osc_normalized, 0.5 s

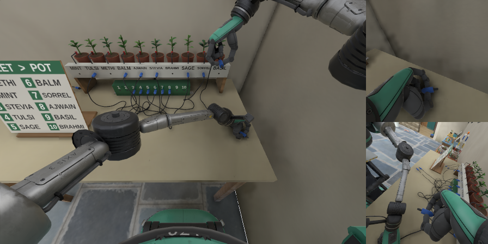R 568 -129 278, -29 -12 -95, -3 99 -11, 2, tips 18 34 106, 18 57 108, 6 45 63, -10 43 56, -22 42 51. L 467 -278 -3, -33 -38 -86, -76 65 0, 1, tips 18 -34 106, 24 -56 108, 6 -43 66, -9 -40 59, -21 -40 53. Base. Head 0 43. Camera 135 0 491, 64 0 -77, 0 -100 0

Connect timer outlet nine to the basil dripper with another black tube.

[0.000, 0.000, 0.000, 0.000, 0.000, 0.000, 1.00, 0.000, 0.000, 0.000, 0.000, 0.000, 0.000, 0.000, 0.000, 0.000, 0.000, 0.000, 0.000, 0.000, 0.000, 0.000, 0.003, -0.001, 0.057, 0.000, 0.000, 0.000, 0.99, 0.000, 0.000, 0.000, 0.000, 0.000, 0.000, 0.000, -0.003, -0.010, -0.003, -0.005, -0.006, -0.002, -0.008, -0.011, 0.000, 0.000, 0.000, 0.000, 0.000]
